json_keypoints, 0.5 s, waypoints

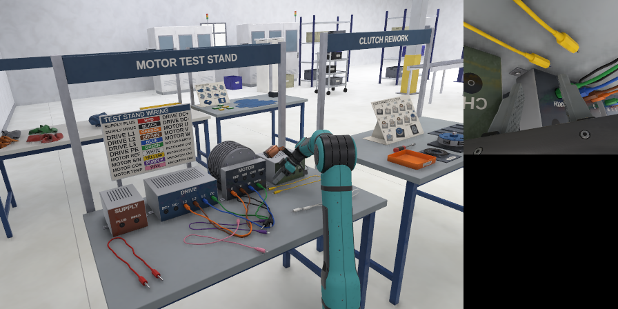R 753 -275 58, 37 55 -75, -82 57 0, 43. Base. Camera -438 643 735, 82 -46 -33, -51 -86 -5
{"arm": {"points": [708.0, -341.0, 147.5, 778.9, -293.3, 57.6, 727.1, -257.5, 57.8]}, "base": [0.0, 0.0, 0.000]}

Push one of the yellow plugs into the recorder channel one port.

{"arm": {"points": [707.5, -342.8, 91.3, 787.2, -282.9, 17.5, 735.4, -247.0, 17.6]}, "base": [0.0, -0.1, 0.000]}
